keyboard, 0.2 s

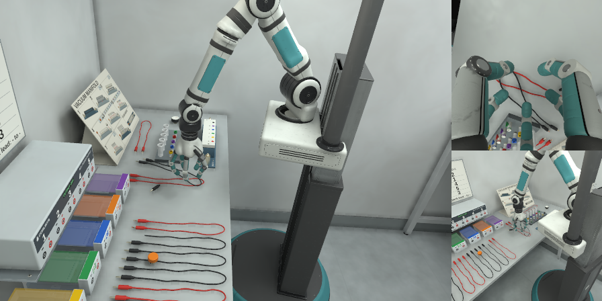R -72 749 1020, 1 100 0, -92 0 40, 65, tips 0 -43 147, 38 -12 147, 23 32 147, -23 32 147, -37 -12 147. Base. Camera 843, 5 53 84, 100 -9 0

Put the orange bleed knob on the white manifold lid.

> a8 f4 s37 q17 x18 thumb 0 4 -3 index -13 4 -5 middle -8 -11 -5 ring 8 -11 -5 little 13 5 -5
